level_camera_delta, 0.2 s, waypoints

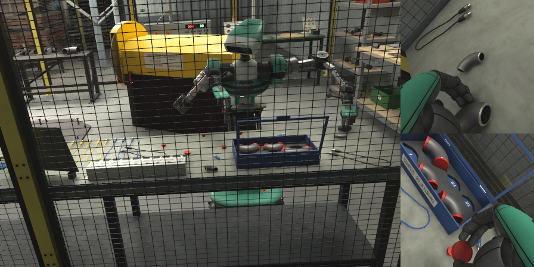R 102 613 1722, 1 100 0, 44 0 -90, 26, tips 15 25 124, 24 66 125, 6 66 125, -10 43 56, -22 42 51. L 801 786 1799, 1 100 0, 22 0 98, 44, tips 15 -17 125, 24 -76 125, 6 -77 126, -10 -40 66, -22 -39 60. Base. Camera 809, -2 40 92, 100 6 0

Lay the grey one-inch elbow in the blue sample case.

R500500500500500500485t501515496i499494499m500493497r500500500l500500500 L501499500500500500499t500500500i500500500m500501500r500499499l501500499
